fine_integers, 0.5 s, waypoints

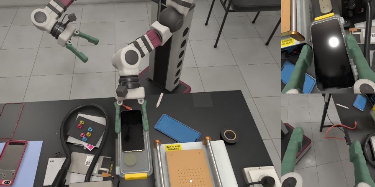R 415 -33 131, -36 78 -51, 91 42 0, 95. L 569 334 137, 54 54 -64, 71 -71 0, 69. Camera 813 581 755, -46 -40 -79, -65 76 0
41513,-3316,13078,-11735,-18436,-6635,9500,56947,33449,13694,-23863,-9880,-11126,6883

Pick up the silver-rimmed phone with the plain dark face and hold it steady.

41457,-3334,13121,-11729,-18440,-6641,9500,59032,32426,15685,-23876,-7094,-14560,5957
